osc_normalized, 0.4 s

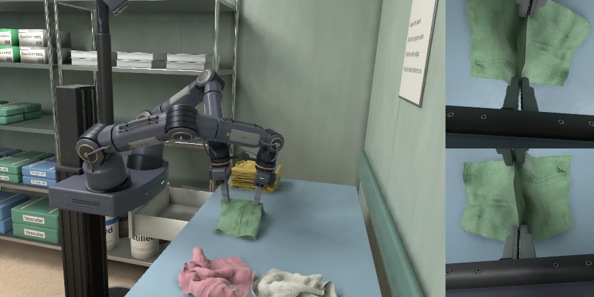R 588 -60 925, -17 -2 -99, -10 100 0, 2. L 481 -69 926, 17 2 -98, 10 -100 0, 4. Base. Camera 786 -1261 1409, -25 94 -24, 96 27 3

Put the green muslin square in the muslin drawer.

[-0.006, -0.003, 0.277, 0.000, 0.000, 0.000, 1.00, -0.008, -0.001, 0.278, 0.000, 0.000, 0.000, 0.89, 0.000, 0.000, 0.000]
